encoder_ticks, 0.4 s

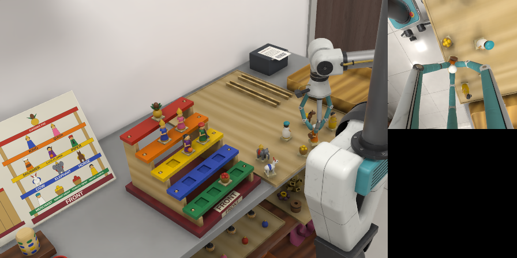R joints 100 94 -106 132 84 -85 88, 366 -453 93, 0 0 -100, 65 -76 0, 14, tips 0 -12 199, 12 7 199, -12 7 199. Torso joints 455. Base. Camera -304 687 1028, 62 -54 -57, -70 -71 -9
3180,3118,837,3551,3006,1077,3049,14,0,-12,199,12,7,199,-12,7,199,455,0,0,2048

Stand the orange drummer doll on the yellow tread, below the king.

3199,3121,875,3555,3044,1033,3048,0,0,-6,197,5,3,197,-4,2,196,455,0,0,2048
